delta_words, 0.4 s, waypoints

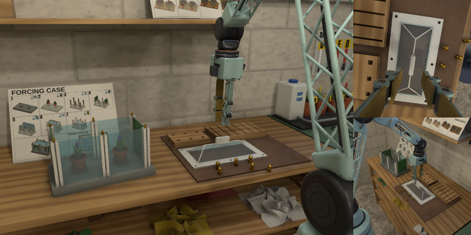R 184 380 1142, -2 100 -1, 34 -1 -94, 45. Camera 550, 0 32 95, 100 -1 0

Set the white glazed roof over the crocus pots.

R right 7 down 24 away 4 tipaway 1 tipright 1
